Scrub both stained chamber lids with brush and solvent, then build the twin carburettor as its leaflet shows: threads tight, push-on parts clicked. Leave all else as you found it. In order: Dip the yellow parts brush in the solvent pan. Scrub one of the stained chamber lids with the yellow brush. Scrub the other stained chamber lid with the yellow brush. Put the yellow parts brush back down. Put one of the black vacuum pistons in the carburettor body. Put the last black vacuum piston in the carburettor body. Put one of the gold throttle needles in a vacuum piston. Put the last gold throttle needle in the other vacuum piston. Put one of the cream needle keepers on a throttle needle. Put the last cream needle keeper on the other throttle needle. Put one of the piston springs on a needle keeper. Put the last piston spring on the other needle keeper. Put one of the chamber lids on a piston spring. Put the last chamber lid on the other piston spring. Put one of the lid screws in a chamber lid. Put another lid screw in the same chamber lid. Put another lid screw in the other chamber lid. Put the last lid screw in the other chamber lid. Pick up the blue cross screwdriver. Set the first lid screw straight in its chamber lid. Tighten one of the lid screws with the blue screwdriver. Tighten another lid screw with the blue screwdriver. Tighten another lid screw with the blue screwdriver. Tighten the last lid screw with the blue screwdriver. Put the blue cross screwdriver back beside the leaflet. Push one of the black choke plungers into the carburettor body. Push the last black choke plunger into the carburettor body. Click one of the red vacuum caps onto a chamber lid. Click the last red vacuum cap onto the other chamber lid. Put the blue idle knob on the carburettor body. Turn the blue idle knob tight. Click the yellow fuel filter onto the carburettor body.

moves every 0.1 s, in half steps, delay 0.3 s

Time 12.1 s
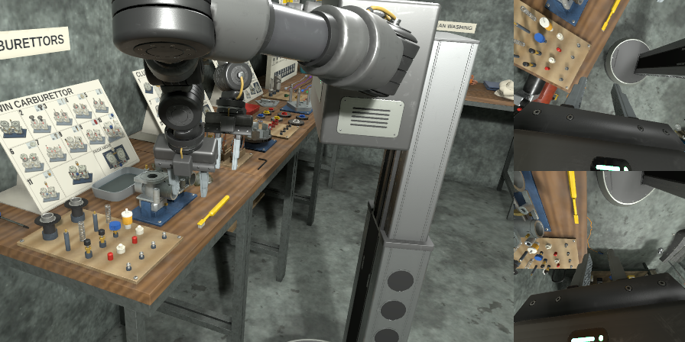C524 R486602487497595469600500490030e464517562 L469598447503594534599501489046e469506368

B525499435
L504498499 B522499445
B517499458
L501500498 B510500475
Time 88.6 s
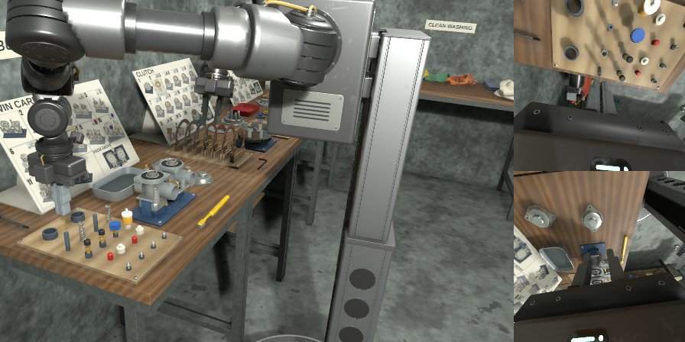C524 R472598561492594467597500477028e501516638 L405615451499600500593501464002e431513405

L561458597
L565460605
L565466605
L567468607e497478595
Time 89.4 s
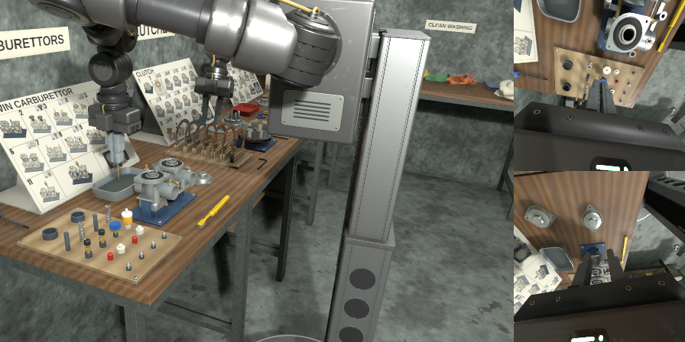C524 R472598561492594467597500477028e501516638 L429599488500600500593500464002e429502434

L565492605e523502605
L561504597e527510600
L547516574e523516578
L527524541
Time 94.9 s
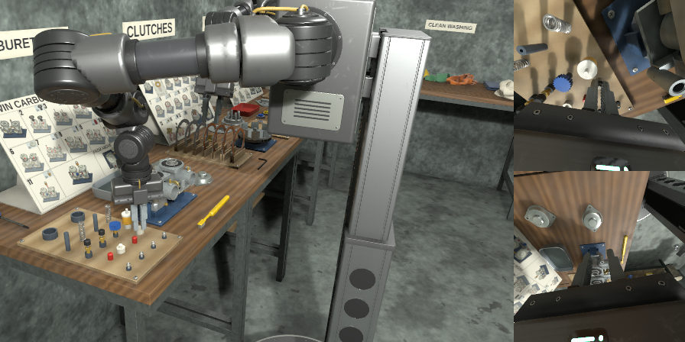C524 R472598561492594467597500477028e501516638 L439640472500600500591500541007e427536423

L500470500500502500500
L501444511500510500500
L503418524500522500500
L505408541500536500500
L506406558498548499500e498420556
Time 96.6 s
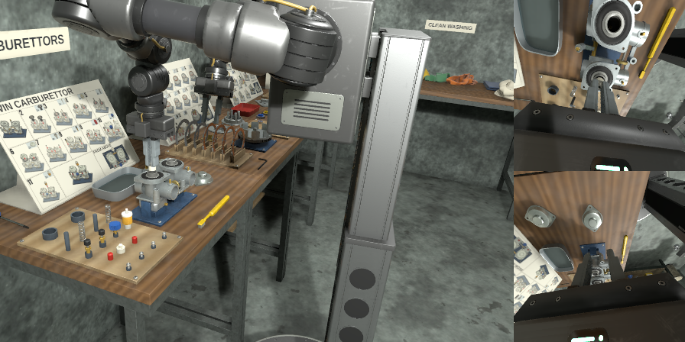C524 R472598561492594467597500477028e501516638 L442610500500600500593500464007e429512448

hold
hold
L500500500500500500519
L500500500
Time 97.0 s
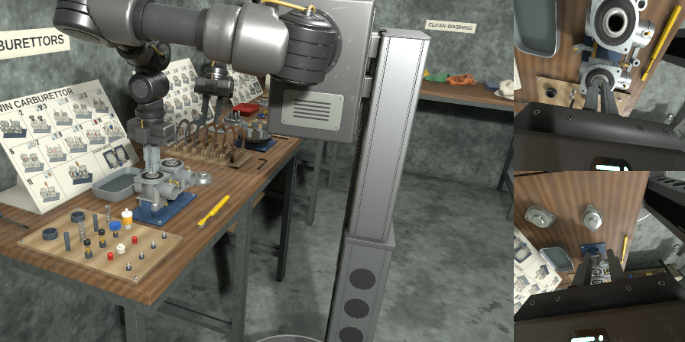C524 R472598561492594467597500477028e501516638 L442613500500600500593500464007e428514448

hold
hold
L501498498
L499488489
L498482479
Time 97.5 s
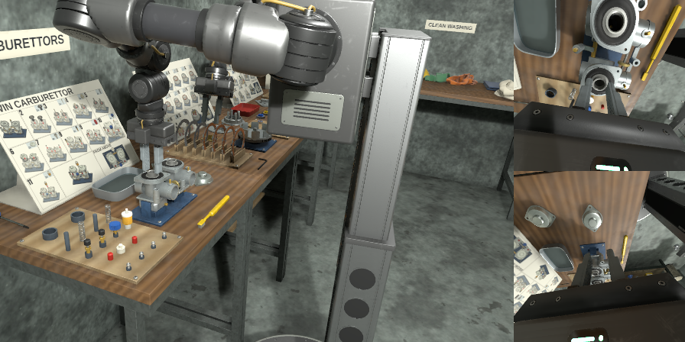C524 R472598561492594467597500477028e501516638 L441613500500600500593500464026e428514449

L494490457e495484459
L489506432e493494438
L485526408e493512419
L484540397
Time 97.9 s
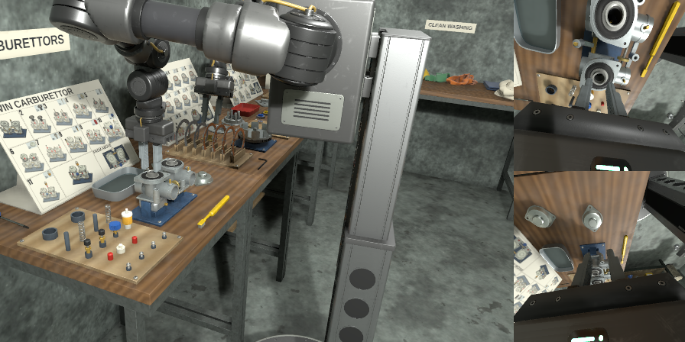C524 R472598561492594467597500477028e501516638 L441611496500600500593500464026e428512444

L481550392
L482554397
L483554401
L486554404e514530417
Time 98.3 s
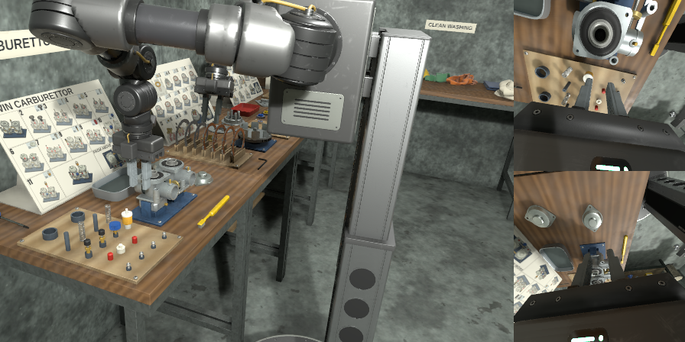C524 R472598561492594467597500477028e501516638 L437619475500600500593500464026e427517425

L489546424e516526432
Re500502500 L491534445e514530446
L496518472e510524465
L499506489e504508487
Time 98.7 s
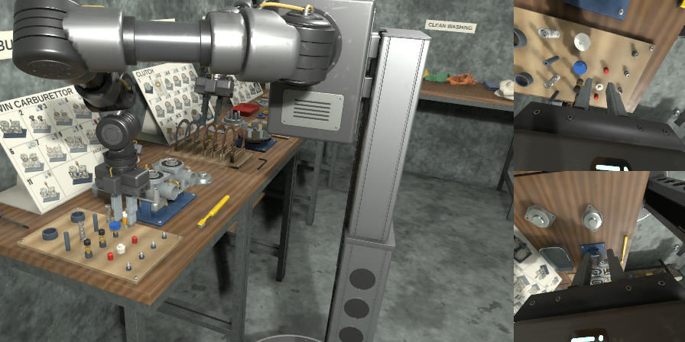C524 R472598561492594467597500477028e501516638 L434630456500600500593500464026e429524407

hold
hold
hold
hold
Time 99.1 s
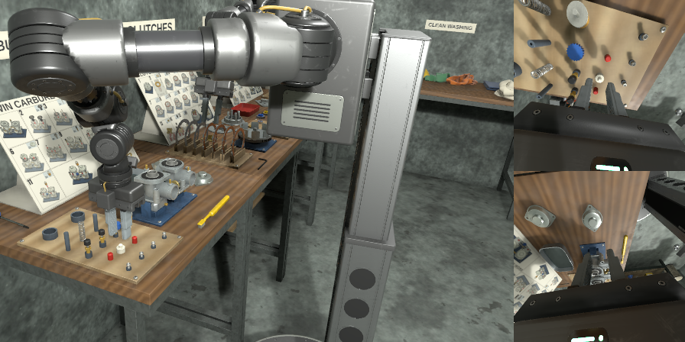C524 R472598561492594467597500477028e501517638 L434632452500600500593500464026e431527402

L499500502
hold
L499500502
hold
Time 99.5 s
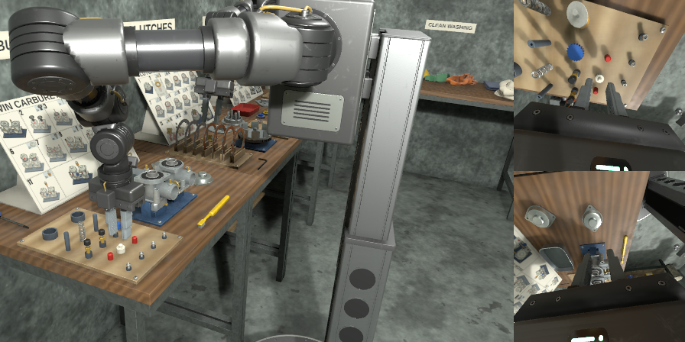C524 R472598561492594467597500477028e501517638 L434632452500600500593500464026e431527403

hold
hold
L501510496500500500488
L502520494
L501526496
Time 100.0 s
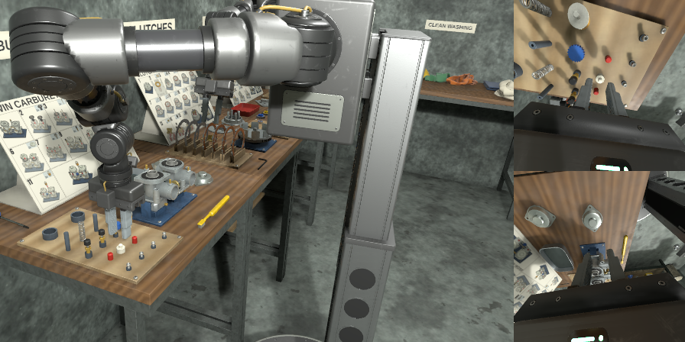C524 R472598561492594467597500477028e501517638 L434632452500600500593500464026e431527403

L502526501
L500524500
L500520500
L500512500
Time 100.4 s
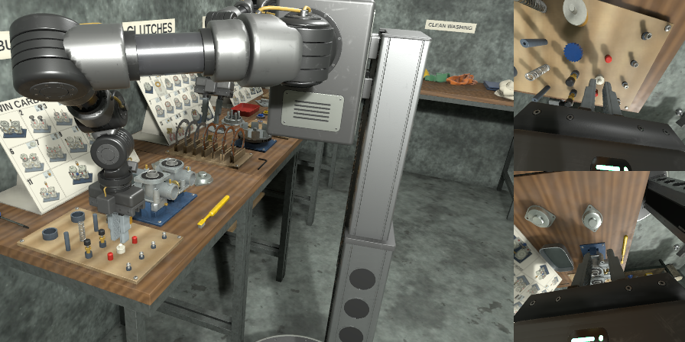C524 R472598561492594467597500477028e501517638 L434636452500600500593500464014e431530403

hold
hold
L500502500500500500486
hold
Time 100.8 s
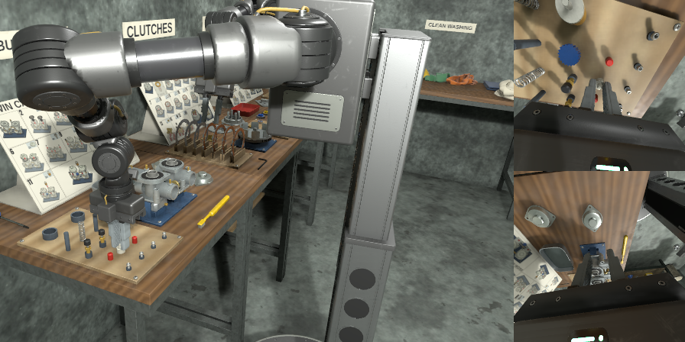C524 R472598561492594467597500477028e501517638 L434640452500600500593500464014e431532403

hold
hold
hold
hold
L501492502
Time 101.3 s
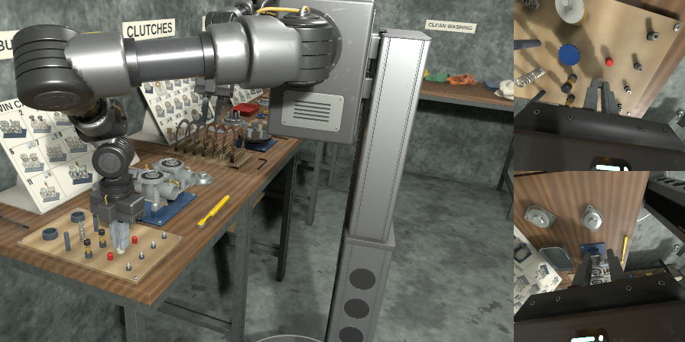C524 R472598561492594467597500477028e501517638 L434640452500600500593500464007e431532403

L504470509
L506446529
L513426556
L519420578e482444574
L524424597e483442595
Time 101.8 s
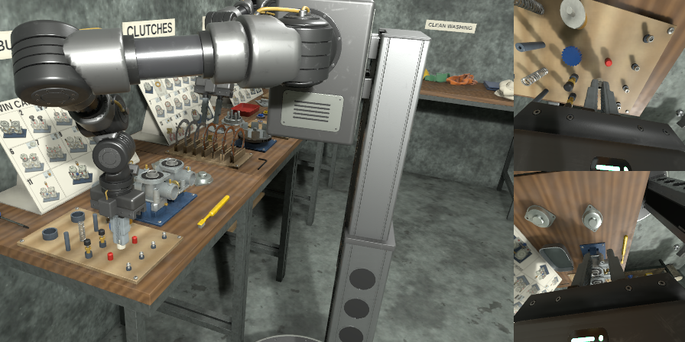C524 R472598561492594467597500477028e501517638 L434634454500600501593501464007e430529405

L524432609e487450607
L526442612e495458611
L526448612
L527452614
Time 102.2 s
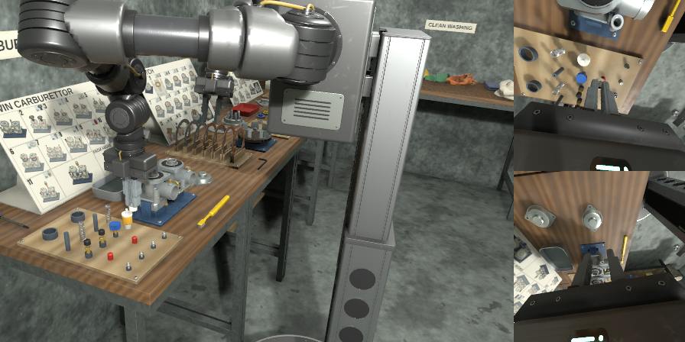C524 R472598561492594467597500477028e501517638 L439618474499600500593501464007e427517423

L528458619
L527464621
L526478616e529486608
L526492610
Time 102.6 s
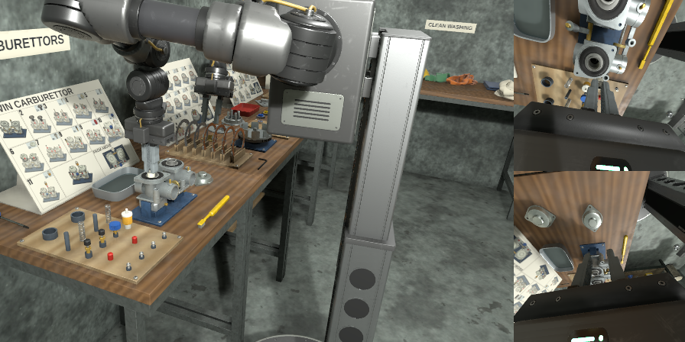C524 R472598561492594467597500477028e500516638 L444608498500600500593500464007e428511446

L520508583
L512520545
L502526515
L499524502
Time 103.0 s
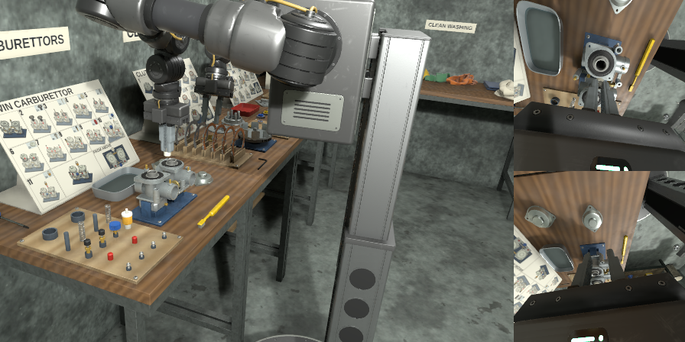C524 R472598561492594467597500477028e501517638 L450606520500600499593500464007e434510467

L499522498
L500524500
L502522501
L500514500
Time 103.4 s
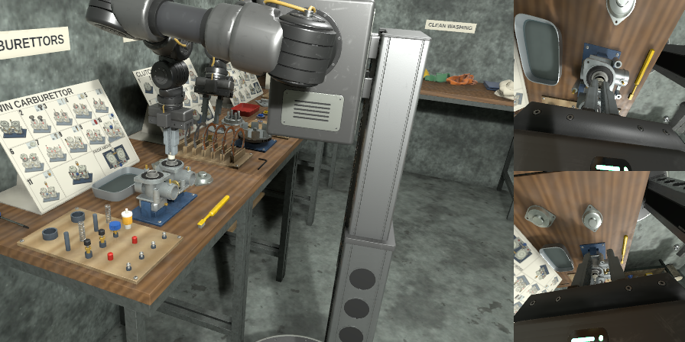C524 R472598561492594467597500477028e501517638 L450611522500600500593500464007e435514470

hold
hold
hold
L500500500500500500519
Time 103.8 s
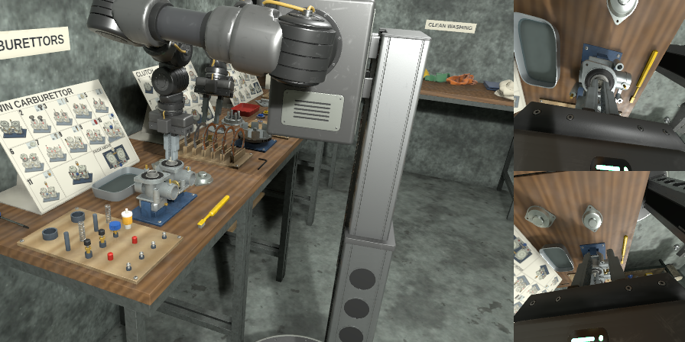C524 R472598561492594467597500477028e501517638 L450614522500600500593500464007e435517470

L500500500
hold
hold
hold
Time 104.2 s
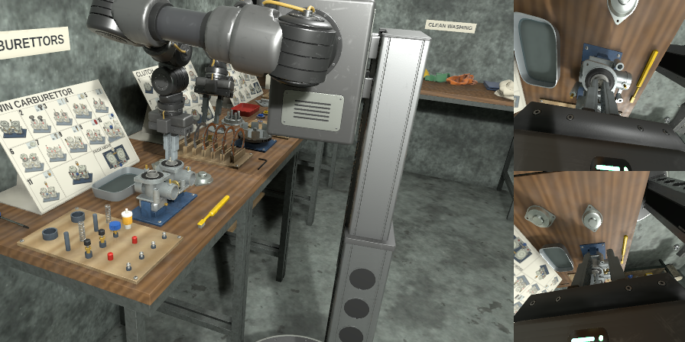C524 R472598561492594467597500477028e501517638 L450614522500600500593500464016e435517470

hold
L497490495
L491476487
L474470467
L452474442
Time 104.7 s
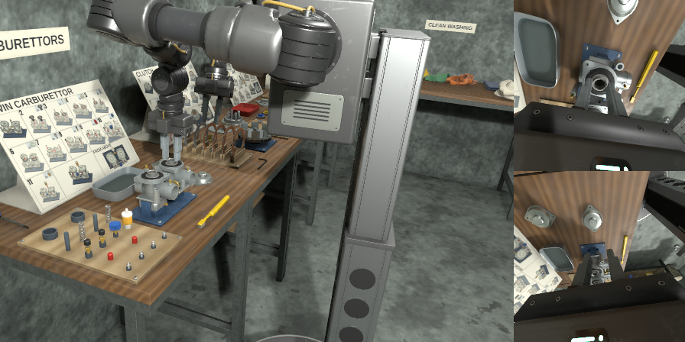C524 R472598561492594467597500477028e501517638 L450613522500600500593500464026e435516469

L436488421e476482420
L426504410e475488407
L423520407e479502408
L423534407e484516414
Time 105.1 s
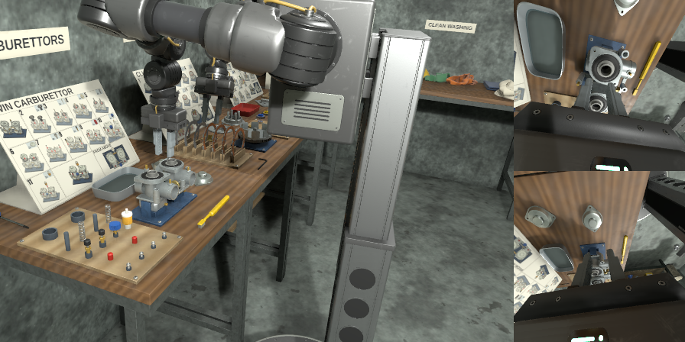C524 R472598561492594467597500477028e501517638 L443608514500600500593500464026e431512457

L429546415
L436562421
L452572438
L466574459
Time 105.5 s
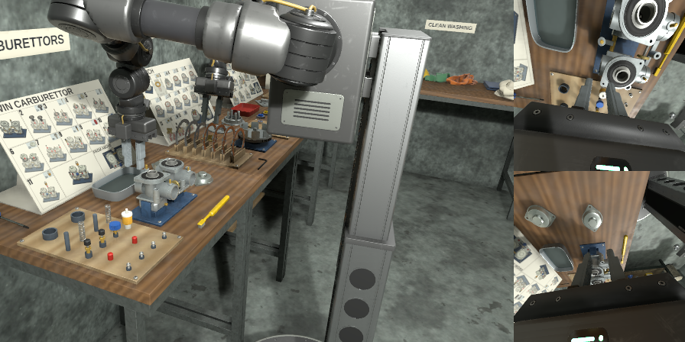C524 R472598561492594467597500477028e501517638 L427613494500600500593500464026e427514439

L484562483
L495546494
L500528500
hold
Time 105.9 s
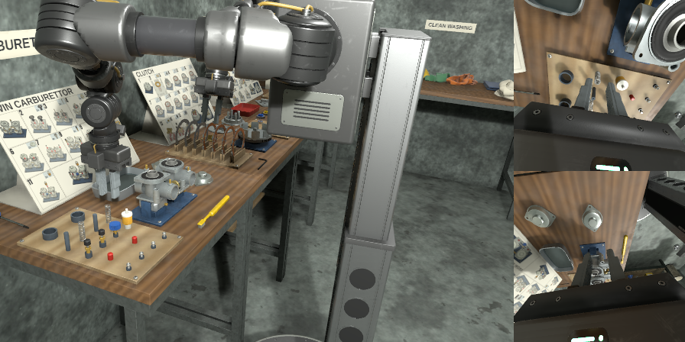C524 R472598561492594467597500477028e501517638 L417628483500600500593500464026e426525433

L502502501
hold
hold
L500500500500500500474
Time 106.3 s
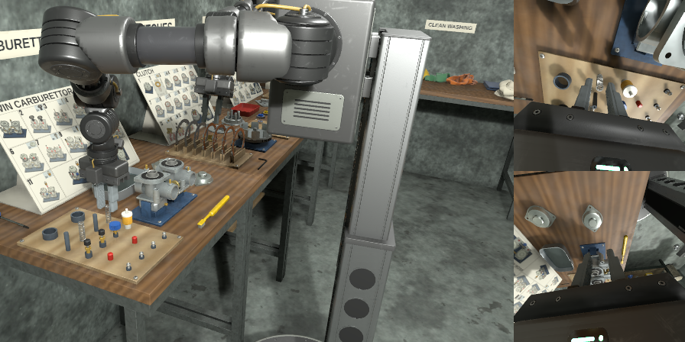C524 R472598561492594467597500477028e501517638 L417633482500600500593500464026e426528434

hold
hold
hold
hold
hold
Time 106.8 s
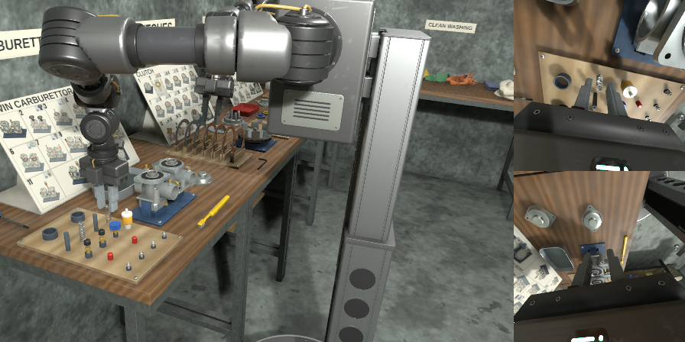C524 R472598561492594467597500477028e501517638 L417633483500600500593500464013e426528434

L502488501
L502466501e499470498
L508440507e499450498
L521418514
L538408526
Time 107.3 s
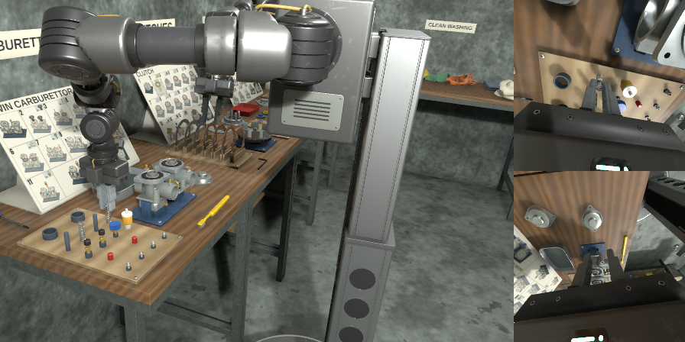C524 R472598561492594467597500477028e501517638 L417631483500600500593500464012e426525433

L552408536
L562416545
L570428552e512446545
L570446552
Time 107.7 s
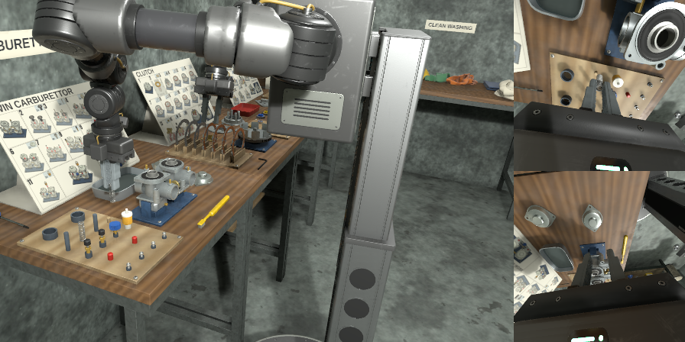C524 R472598561492594467597500477028e501516638 L423614486499600500593501464012e427513434

L562466545
L545490532
L524510517
L508520507
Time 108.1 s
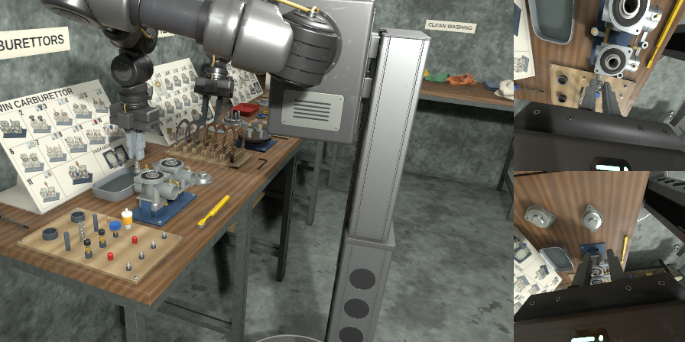C524 R472598561492594467597500477028e501517638 L437601497499600500593501464012e429504444

L502520501
L501526498
L500536500
L500544500
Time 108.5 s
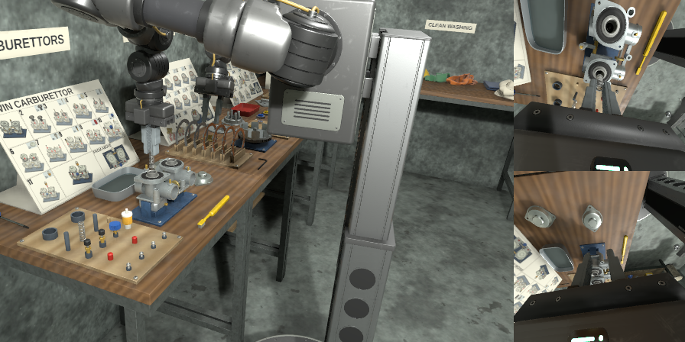C524 R472598561492594467597500477028e501517638 L441602500500600500593500464012e429506447

L500546500
L500536500
L500518500
hold
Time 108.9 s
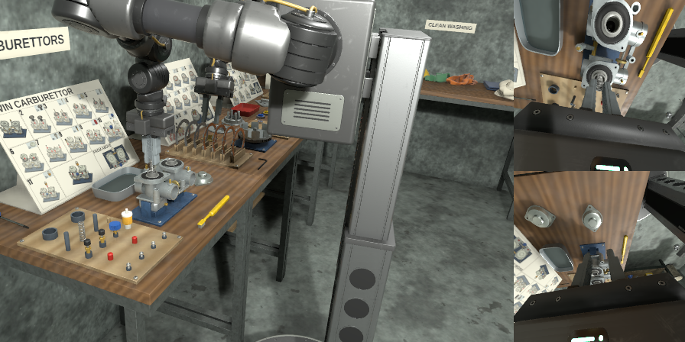C524 R472598561492594467597500477028e501517638 L441610500500600500593500464012e428513448

hold
hold
L501502498500498500514
hold
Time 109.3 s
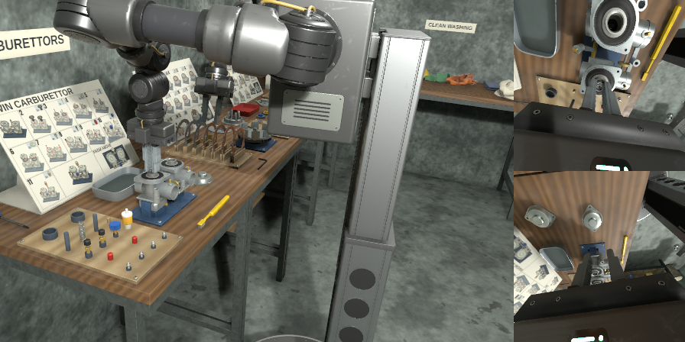C524 R472598561492594467597500477028e501517638 L441613500500600500593500464012e428515449

hold
L500500500
L500490500
L500474500
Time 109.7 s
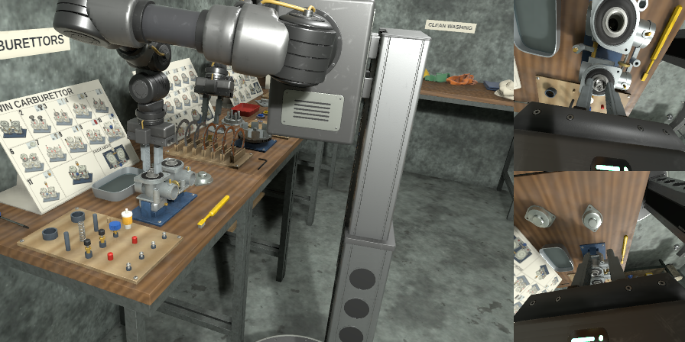C524 R472598561492594467597500477028e501517638 L441614500500600500593500464026e428515448

L492466491e501468488
L483474478
L466488459
L450504437
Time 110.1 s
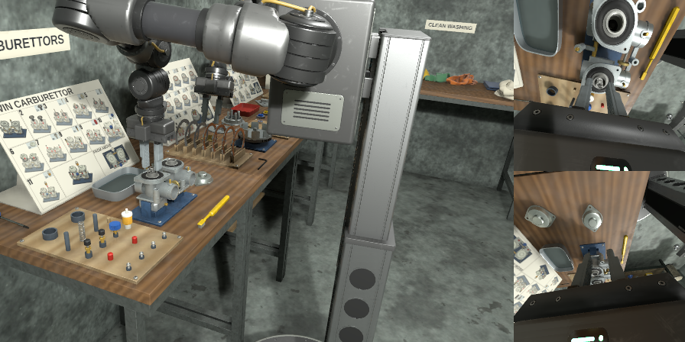C524 R472598561492594467597500477028e501517638 L441610500499600500593501465026e428512447

L437516423
L430526417
L431534415e499514425
L432540418e501518432
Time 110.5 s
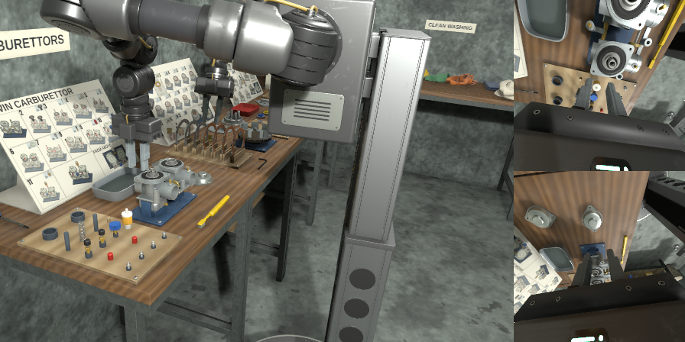C524 R472598561492594467597500477028e501517638 L431610488500600500593501464026e427511434

L434546420e503528440
L438554426e503534453
L451560440500500500500
L468556459
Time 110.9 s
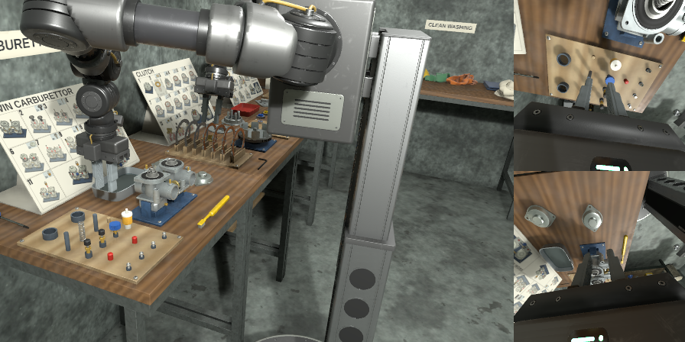C524 R472598561492594467597500477028e501516638 L417618471500600500593500464026e427516420

L483550478
L493538494
L500524500
hold
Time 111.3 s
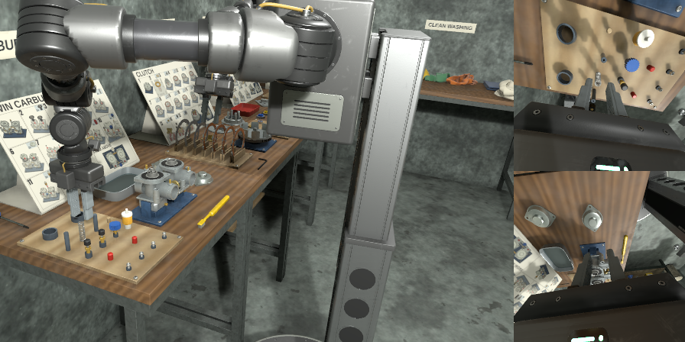C524 R472598561492594467597500477028e501517638 L409630461500600500593500464026e428523415

L500502500
hold
hold
L500500500500500500474
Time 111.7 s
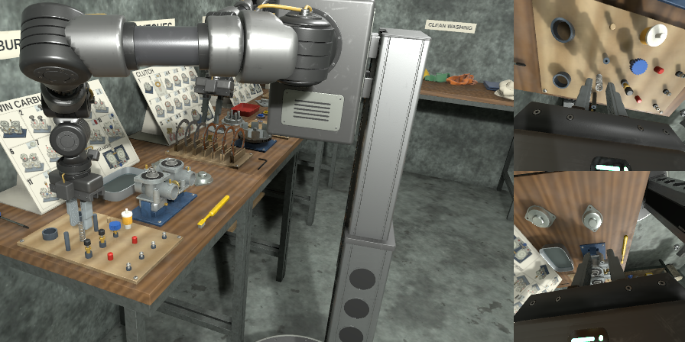C524 R472598561492594467597500477028e501517638 L409633461500600500593500464026e428526416

hold
hold
hold
hold
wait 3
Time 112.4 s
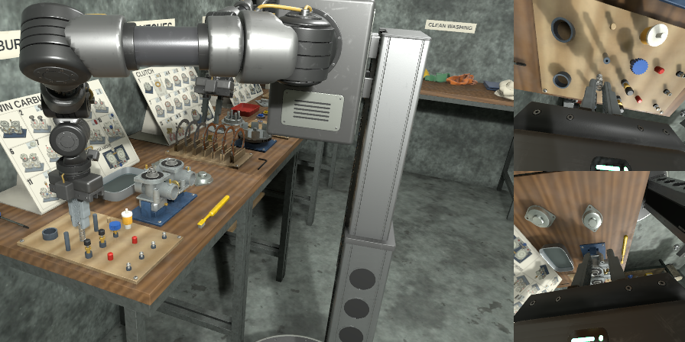C524 R472598561492594467597500477028e501517638 L409633461500600500593500464012e428526416

L502488501
L501468502
L507452512
L521444529
L535438550e498454529
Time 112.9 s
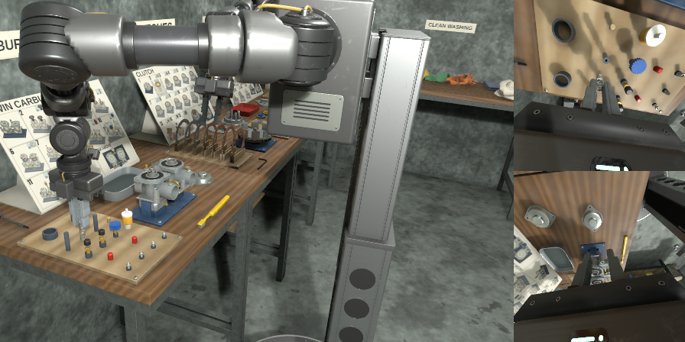C524 R472598561492594467597500477028e501517638 L409630461500600500593500464012e428524415

L547438568
L555440583
L558446586
L560450588
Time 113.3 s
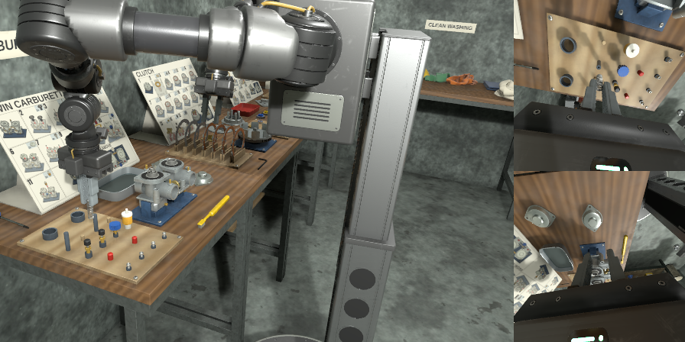C524 R472598561492594467597500477028e501517638 L415618471499600501593501464012e427515420

L560454588e506468581
L562456593
L562460593
L564466594
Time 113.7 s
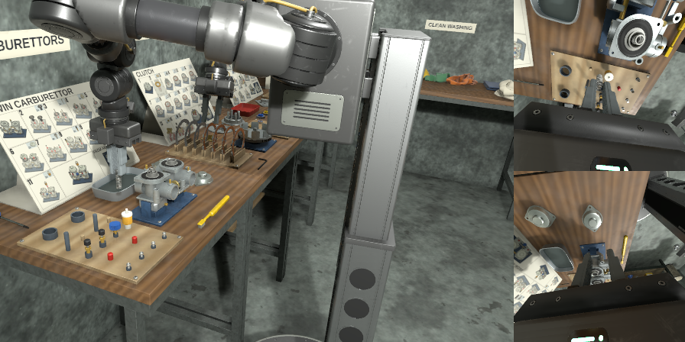C524 R472598561492594467597500477028e501517638 L428607489500600500593500464012e428509435

L564470596
L561482589e527490593
L556496581e527498585
L539510559
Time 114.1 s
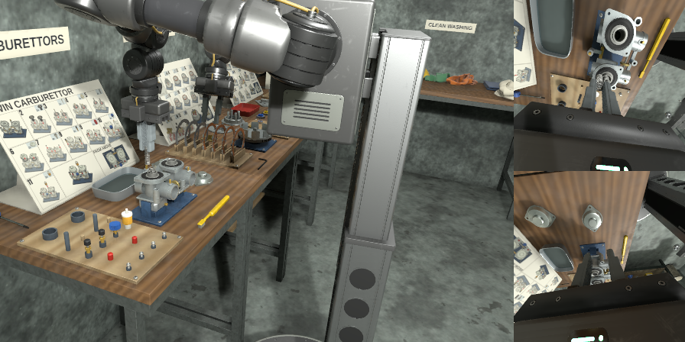C524 R472598561492594467597500477028e501517638 L441599509500600500593500464012e431505454

L522522531
L507524510
L500520500
L499524498
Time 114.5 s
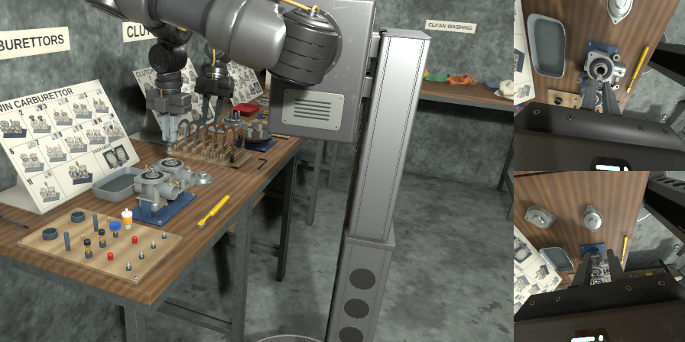C524 R472598561492594467597500477028e501517638 L450601522500600500593500464012e435506468

L501536498
L500546500
L500548500
L500536500
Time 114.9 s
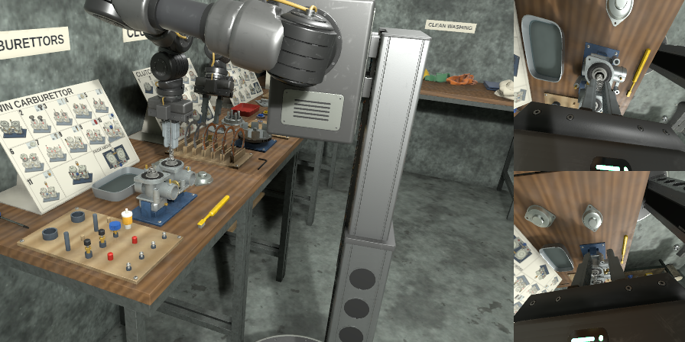C524 R472598561492594467597500477028e501516638 L450607522500600500593500464012e435511469

hold
hold
hold
L500504500
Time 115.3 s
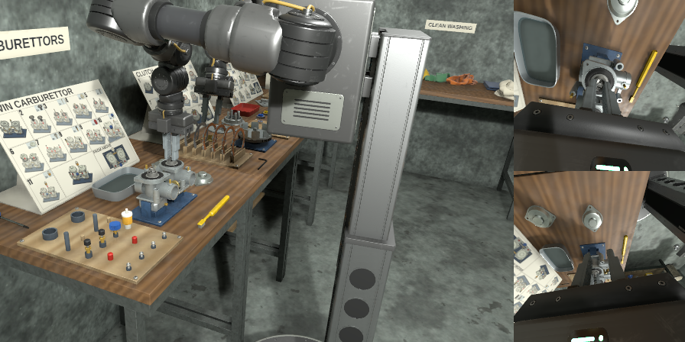C524 R472598561492594467597500477028e501516638 L450613522500600500593500464012e435516470

R496512499504500499512 L500504500500502500512
R495534496511502497500
R495538494514504496500 L500494500
R497522497 L499474498
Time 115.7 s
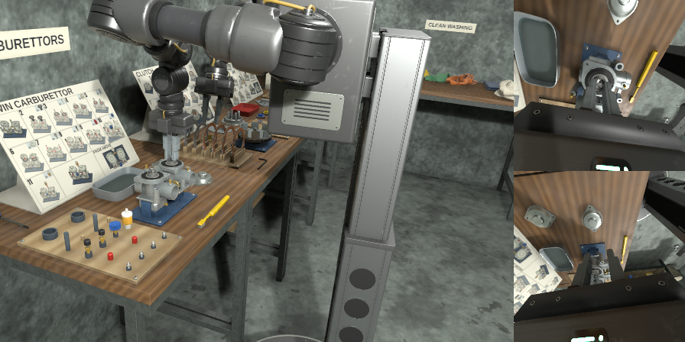C524 R472599561492594468597500477028e500517637 L450613522500600500593500464012e435516470

R495526494509502498500 L500460485502498499500
R494560492518504497500 L502460465505496497500e484466449
R491588487525504493500e419540428 L502464438512494495500
R488596484528506491500e417544413 L495468409516494494500
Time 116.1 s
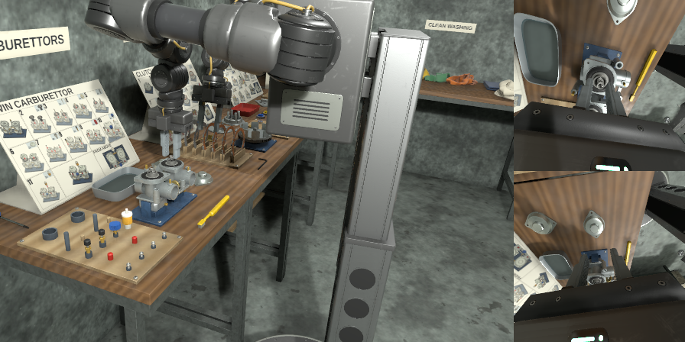C524 R471606560494597475597500475040e492519632 L450609521500600501593501464024e434513468

R486584485527506493500e430546417 L495472388517494492500
R491564489522504496500 L499476383517492492500
R497538495513502498500 L502478386517492492500
R502516501 L503480388516494494500
